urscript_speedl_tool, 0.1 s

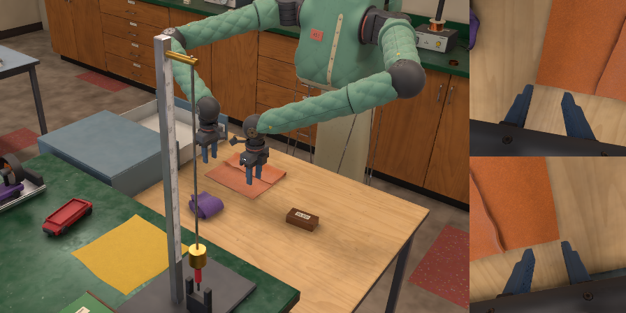R -80 984 1655, 2 100 2, -65 2 -76, 38. L 85 985 1513, 1 100 1, 65 -1 76, 41. Base. Camera 1065, 1 51 86, 100 -2 0

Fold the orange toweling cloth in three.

speedl(in_tool([-0.001, 0.025, 0.154, 0.09, -0.01, 0.05]), a=5) # right
rq_move(166) # right
speedl(in_tool([0.002, -0.026, 0.154, -0.08, -0.04, 0.00]), a=5) # left
rq_move(160) # left
set_base([0.000, 0.000, 0.00])
